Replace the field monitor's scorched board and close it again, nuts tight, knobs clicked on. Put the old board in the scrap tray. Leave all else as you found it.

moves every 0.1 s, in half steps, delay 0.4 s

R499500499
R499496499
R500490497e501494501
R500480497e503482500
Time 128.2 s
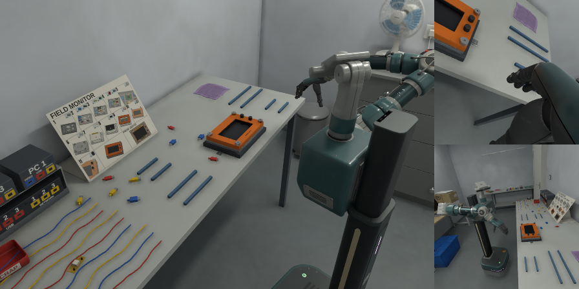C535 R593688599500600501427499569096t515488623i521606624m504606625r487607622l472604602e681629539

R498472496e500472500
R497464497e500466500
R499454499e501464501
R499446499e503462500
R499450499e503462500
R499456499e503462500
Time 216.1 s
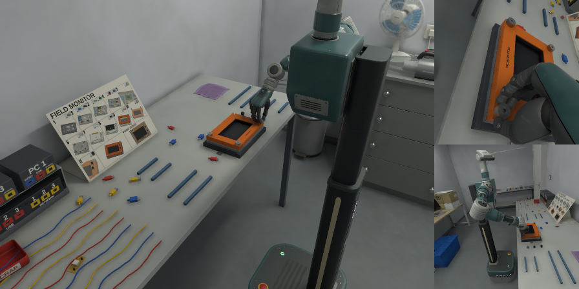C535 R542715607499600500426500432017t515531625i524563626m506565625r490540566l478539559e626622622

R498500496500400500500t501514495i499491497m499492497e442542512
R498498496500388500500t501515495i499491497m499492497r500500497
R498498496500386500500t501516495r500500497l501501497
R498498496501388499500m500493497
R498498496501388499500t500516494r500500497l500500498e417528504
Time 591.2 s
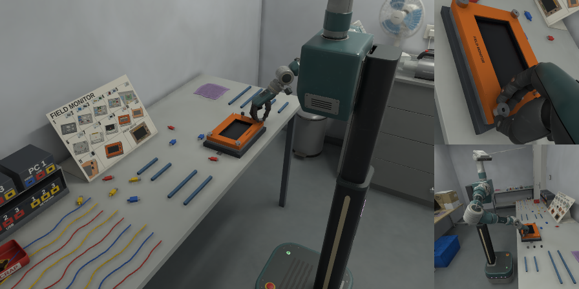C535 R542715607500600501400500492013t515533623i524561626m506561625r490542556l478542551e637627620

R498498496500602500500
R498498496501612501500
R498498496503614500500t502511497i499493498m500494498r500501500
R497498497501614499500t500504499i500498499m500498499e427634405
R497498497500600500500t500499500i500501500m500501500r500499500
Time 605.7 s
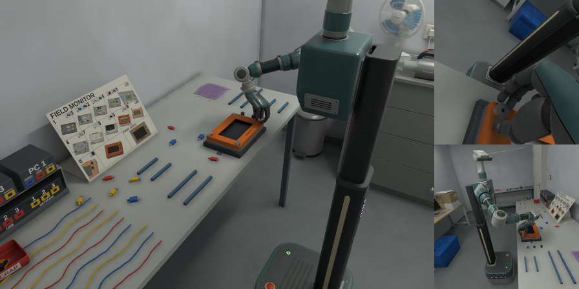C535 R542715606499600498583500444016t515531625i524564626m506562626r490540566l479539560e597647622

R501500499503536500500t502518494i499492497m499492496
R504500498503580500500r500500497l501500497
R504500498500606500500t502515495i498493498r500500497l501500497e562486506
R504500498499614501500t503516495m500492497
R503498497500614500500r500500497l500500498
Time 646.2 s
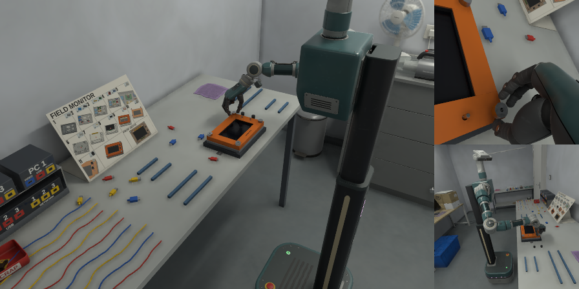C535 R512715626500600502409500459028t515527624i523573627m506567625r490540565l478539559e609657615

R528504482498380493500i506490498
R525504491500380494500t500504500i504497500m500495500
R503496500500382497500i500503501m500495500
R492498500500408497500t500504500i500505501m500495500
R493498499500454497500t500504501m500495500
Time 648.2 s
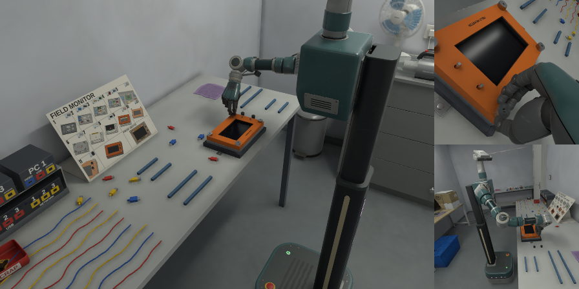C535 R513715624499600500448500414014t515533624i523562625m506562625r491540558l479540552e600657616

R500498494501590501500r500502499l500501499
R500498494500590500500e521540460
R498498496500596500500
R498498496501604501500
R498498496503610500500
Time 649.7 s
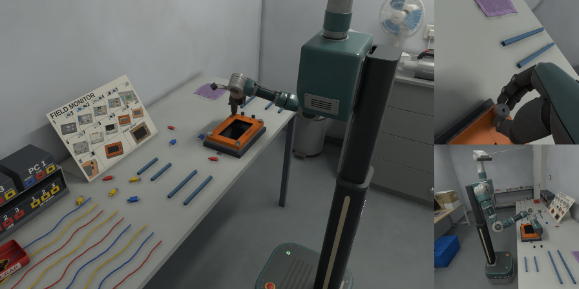C535 R513716624499600499528501596014t516532624i523561624m507561625r490543556l478542550e583686576

R504498496501396499500i500502500
R503498497500386500500t500499500i499500500
R500498497500386500500i500499500
R498500496500386500500i500499500
R498500496500386500500
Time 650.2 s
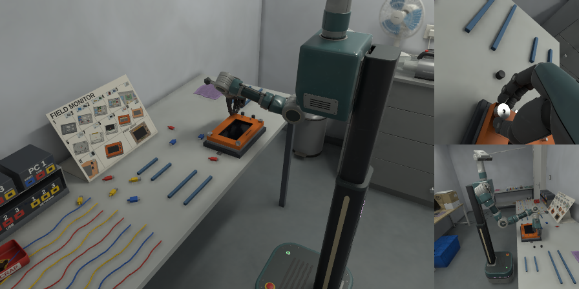C535 R513716624500600499539501592019t516529624i523564625m507564625r490543556l478542550e584687574

R501498496500386500500m500501500
R501498496500386500500t500499500i500501500m500503500r500499502l500499501
R501500496499386501500r500500503l500500503
R500498500499392501500r500500503l500500503
R500496500499400501500r500500503l500500503
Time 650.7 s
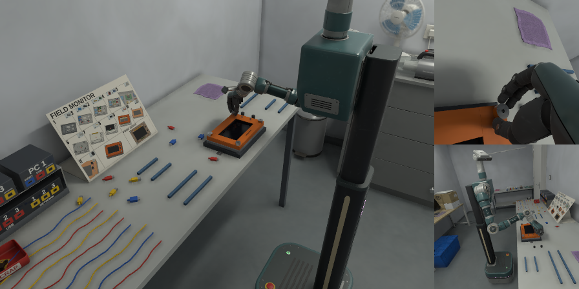C535 R513716624501600500441500581020t516529624i523564625m507564626r490543556l478542550e610680590

R500496500499406501500i500501501l501498503
R501498499497406500500t499499500r500500502l501498503e467446554
R500498500497404500500i501501500r500500502l500499502e448456544
R500498503499398501500i501501500r500500502l500500502
R499498499499390501500r500500502
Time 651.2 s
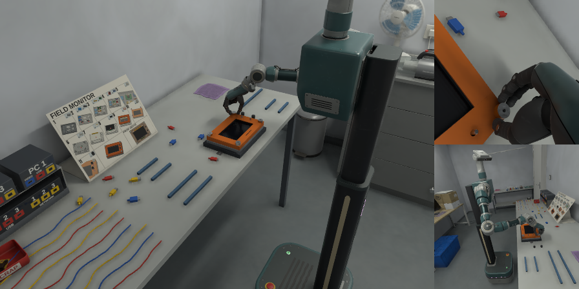C535 R513715624500600502401500489023t516528624i523565625m507567626r490542560l478541555e616662610

R498496496499386499500
R498496496499386499500r500499501l501500501
R500496497500386500500r500499501
R500498497501386499500t500503500i500497500m500496500r500498503l501499502
R500498497501388499500t500504500i500495500m500495500
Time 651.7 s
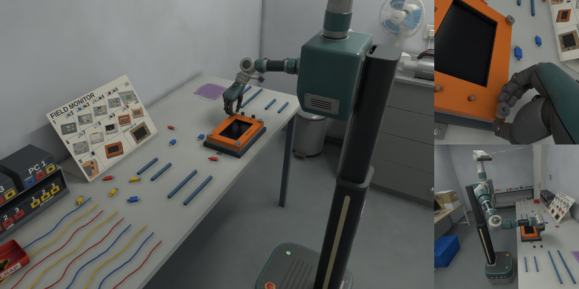C535 R512715625498600500442499418024t515527624i524566625m507567625r490542563l478540558e596656616

R500496497501398499500t500504500i500495500m500494500
R501496499501436499500t500504500i500495500m500494500
Ri499499500m500494500
Rt500499500i499497499m500499499
R503498500501500499500t501507498i499494498m499496498r500500499l500500499
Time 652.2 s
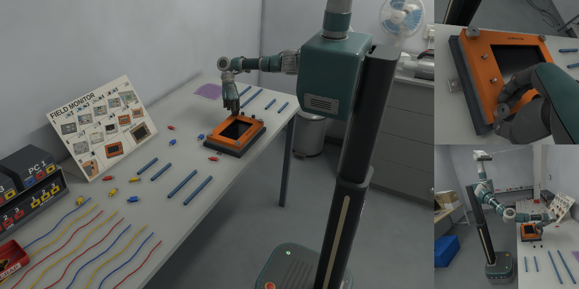C535 R512715624498600498547500412017t515530624i524563626m507562626r490540566l479539560e570651613

Rt501514495i499491497m499493496r500500497l500500497
R501498499501512499500t502518494i498490497m500491496
R503498497501550501500t502516495r500500497l501500497
R504500498501590501500i498490497m500491496r500500497l501501497e566514517
R504500498500610500500r500500497
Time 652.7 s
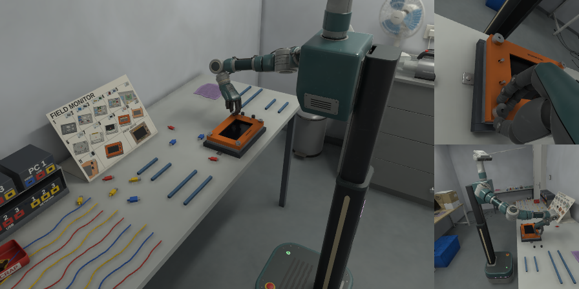C535 R512715624498600498556500417014t515532624i524562626m506560626r490540566l479539559e567650612

R504500498500614500500t502516495r500500497l500500498
R504500498500614500500i498491497r500500497l500500498
R506500497500614500500
R506500497500614500500
R504500496501612501500t504516495r500501498l500501498e603496498
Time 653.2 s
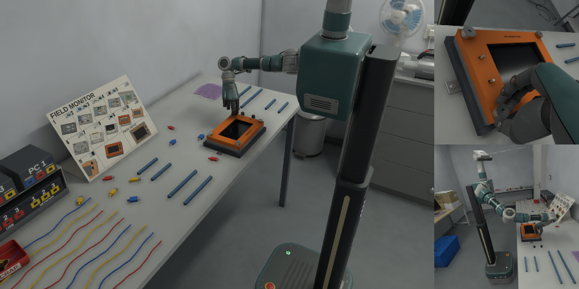C535 R512715624499600499495499400012t514533624i524561625m506560625r490540561l479540555e585654616

R504500496501604501500e586498493
R503500494500596503500e564520475
R503500494499592501500r499502499l500501499e545534466
R501500493500590500500
R501500493501592499500
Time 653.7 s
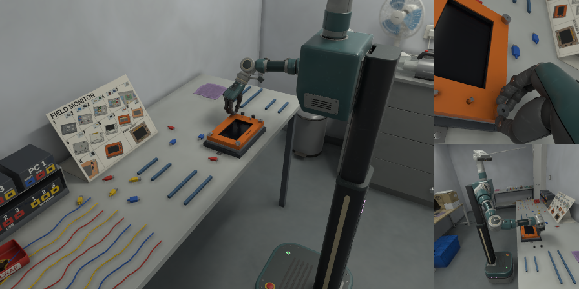C535 R513715625500600501413500451012t514533624i524561625m506560625r491540557l479540552e612656615

R500498494500602500500e491570434
R500498494501610501500
R500498494501614501500
R498498496500614500500
R498498496500614500500e401552427
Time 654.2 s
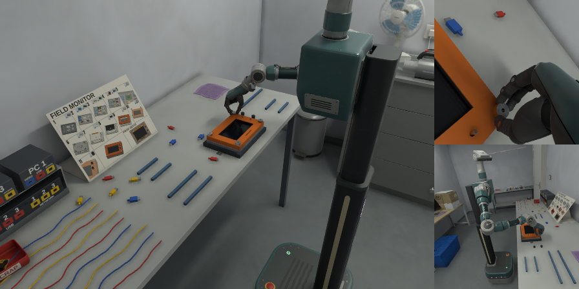C535 R513715625500600500406500533012t515533624i524561626m506560625r490542556l478542551e618668604

R498498496501614499500
R498498496501614499500
R498498496501612499500t502512496i499493498m499494497e381504449
R498498496501604499500t500504499i500498499m500498499
R497498497501594499500t500499500i500501500m500501500
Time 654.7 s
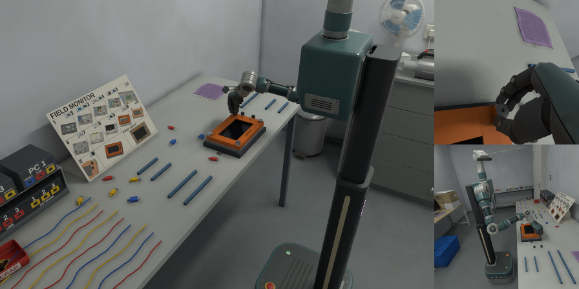C535 R513716624500600499489501599012t515533624i524561625m506559625r490542556l478542551e597685583

R498496496501544499500i500502500m501502500e441494464
R498496496500466500500t501499500i500503500m500502500
R503498497500410500500t501498500i500503500m500502500
R504498498501390499500t500496500i500504500m500503500
R500498497501388499500
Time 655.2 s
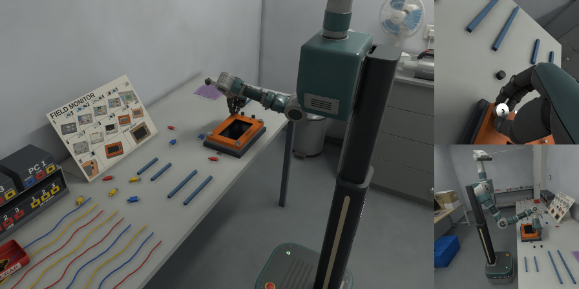C535 R513716624500600499563501577016t514531624i525562626m506562626r490542556l478542551e573684572

R498500496500386500500t500498500e615486561
R500500497499386501500t501500500i499500500m500502500r500500503l500499504
R503498497499388501500t501500500r500499504l500499503
R501498496499388501500r500500505l501498505
R500500497499386501500r500500504l500500503
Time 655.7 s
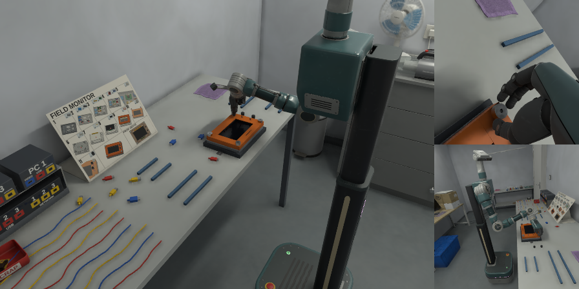C535 R513716624501600500486500599024t515527624i525567626m506565626r490542556l478542551e598686581

R500500500499392501500t499500500r500500503l500500503
R500496503499400501500r500500502l500500502
R500496500499404501500r500500502
R500498500499406501500l501500501e472444553
R500498500497406500500r500499501l501500501e454452547
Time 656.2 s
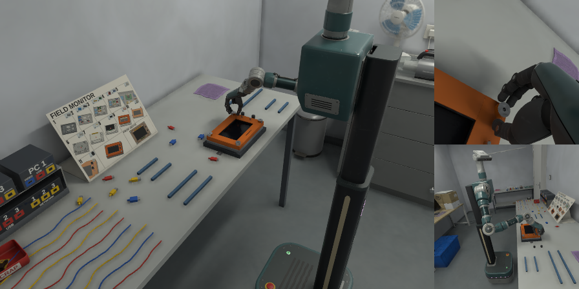C535 R513716624501600501408500539024t516527624i524567625m506567626r490542562l478540556e617670602

R501498501497402500500r500499501
R500498500497394500500l500499501
R499498499500388500500r500499501
R497498497500386500500
R500498497500386500500
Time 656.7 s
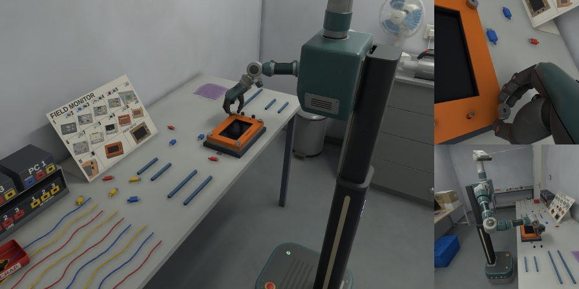C535 R513715624500600501411500454025t515527624i524567626m506567626r490541565l479540558e609657615

R500498497500386497500i500499500m500498500
R500498497503388497500t500504500i500495500m500494500
R500496497501388499500i500495500
R501496499501420499500t500504500i500495500m500494500
R501496499501464499500t500499500i500494500m500499500
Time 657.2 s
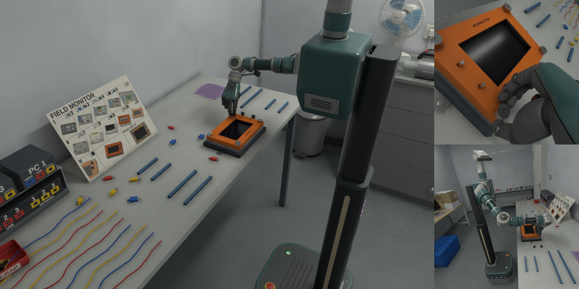C535 R512715624497600499503499400024t515527624i524567625m506566626r490540566l478539559e580654615

Rt500501500i500499500m500498499
Rt501508498i499497499m500495498r500500499l501500499
R501498499501502499500t501513497i499496498m500493497r500500497l501500497
R501500499501532499500t501511497e512498505
R503500497500576500500t501511497i499495498m499493497r500500497l501501497
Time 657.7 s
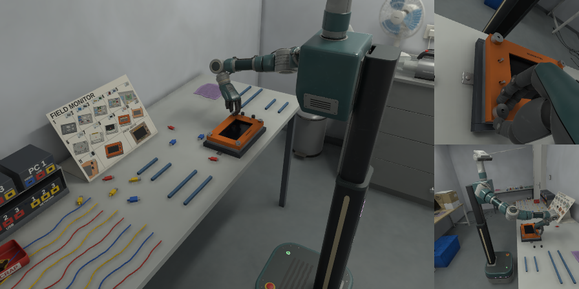C535 R512715624498600498556500417017t515529624i524561626m506561626r490540566l478539559e568650612

R504500498500604500500t501511497r500500497
R504500498500612500500t501513496i499494498m499492496l501501498
R503500497501614501500t502515495i499494498m500491496r500500497l500500498
R503500497501614501500t503516495i499493498m500490496l500500498e616516507
R504498498499614501500r500501497l500500498
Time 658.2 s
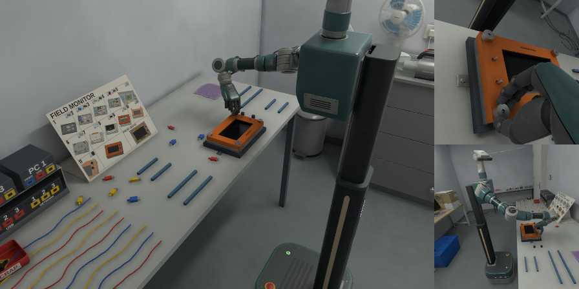C535 R512715624499600499514499401014t514531624i523560625m506561626r490540562l479540555e577652615

R504498498499614501500l500501498
R503500497501608501500t502515495
R501500496501598501500m499489495r500501499l500501499e570514481
R501498496501592501500e553530467
R501500496501592501500
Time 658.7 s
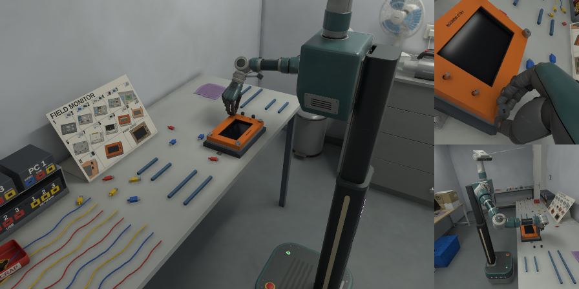C535 R513715624499600500429499429013t515532624i524560625m507562626r490540558l479540552e606656616

R501500496501592501500i499492497r499501499
R501498496500596500500
R501498496500606500500e476580426
R501498496503614500500
R501498496503616500500
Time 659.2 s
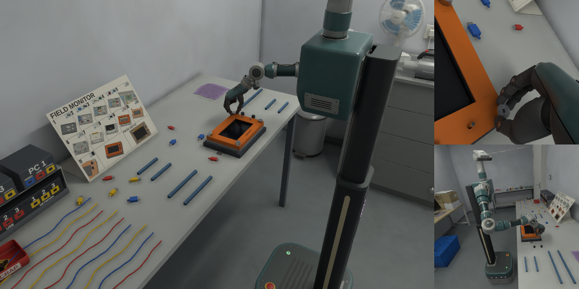C535 R513715624500600500400500510013t515532624i524560625m506561626r490542557l478541551e618663609

R500498497501614499500
R500498497501614499500e394542432
R500498497501614499500
R500498497501614499500t502514496i498494498m499491496r500501499l500501500
R501498496501606499500t501506498i499497499m500496498
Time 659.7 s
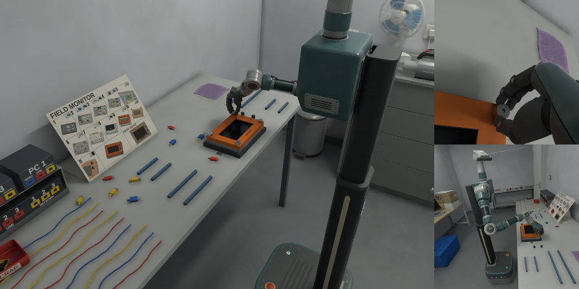C535 R513716624499600499452500588013t515532624i524560625m506561626r490542556l478541551e605682588

R500498494500596497500t500501500i500501500m500501500r500499500l500499500e397486470
R500496494500572497500t500499500i501501500m500501500r500499500l500499500e415486465
R501496496501500499500t500499500i500502500m500501500
R501496496501428499500t500498500i500502500m500502500
R504498498501392499500t500497500i500503500m500503500
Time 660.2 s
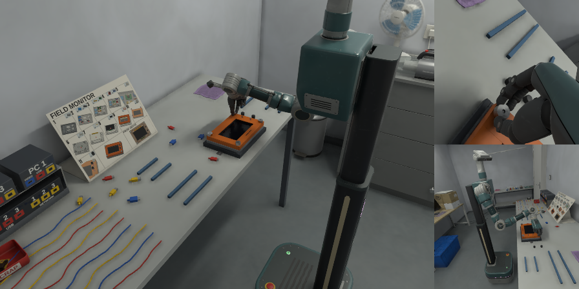C535 R513716624499600499547501588014t515531624i524560625m506561625r490543556l478542551e577685574

R503498497500386500500
R500500497500386500500i500503500m500502500r500499502l501500501
R498498496500386500500r500499504l501498503
R498498496500386500500r500499507l501498505
R500498497499386501500l500499503e594440587
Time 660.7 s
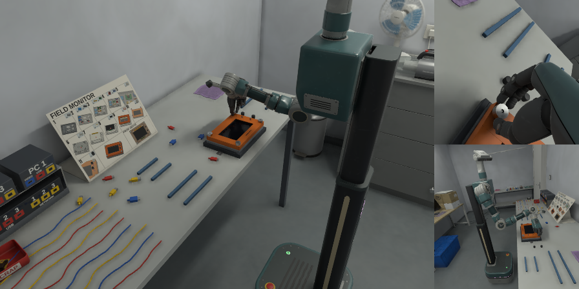C535 R513716624501600499515500599021t515528624i524564625m506565626r490542556l478541551e591687577

R501498499499386501500r500500504l500500502
R501498499499388501500l501500502
R501498499499394501500r500500502l501500502
R500496500499402501500t500499500r500500502
R500496500499404501500l500500502e481430564
